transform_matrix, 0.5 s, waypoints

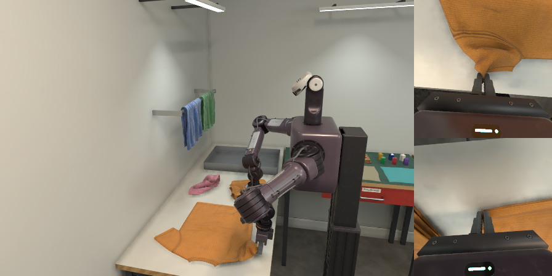R 327 -156 825, 9 0 -100, -1 100 0, 4. L 247 183 826, 9 0 -100, 0 -100 0, 4. Base. Camera 151 1306 1713, 26 -92 -31, -96 -26 -4
right matrix: -0.996 -0.011 0.089 0.327 -0.012 1.000 -0.002 -0.156 -0.089 -0.003 -0.996 0.825; gripper: 0.004
left matrix: 0.996 0.001 0.090 0.247 0.001 -1.000 -0.001 0.183 0.090 0.001 -0.996 0.826; gripper: 0.004
base: 0.000 0.000 0.000

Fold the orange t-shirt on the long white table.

right matrix: -0.998 -0.002 0.061 0.311 -0.003 1.000 -0.002 -0.163 -0.061 -0.002 -0.998 0.819; gripper: 0.000
left matrix: 0.998 0.010 0.057 0.226 0.010 -1.000 -0.002 0.183 0.057 0.002 -0.998 0.819; gripper: 0.006
